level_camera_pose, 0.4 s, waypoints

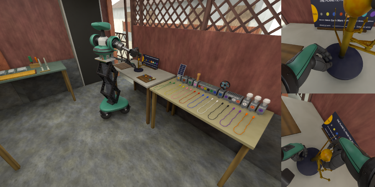R -47 646 2206, 0 100 -1, 38 1 92, 33, tips 14 13 125, 16 78 126, 7 44 66, -10 41 59, -22 40 53. L -109 818 2218, 49 85 -20, -37 0 -93, 6, tips 15 -36 124, 24 -57 125, 6 -58 125, -10 -41 66, -22 -39 60. Base. Camera 1659, -1 53 85, 100 1 0
R488662801500600499538501592033t500500500i500500500m500500500r500500500l500500500 L473705804549585480463500407006t500500500i500500500m500500500r500500500l500500500 B500500500

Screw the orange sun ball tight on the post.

R489662802500600500465500594033t501500500i500502500m500500507r500499506l501499506 L472708805548585479463498407015t501500501i500500501m501483506
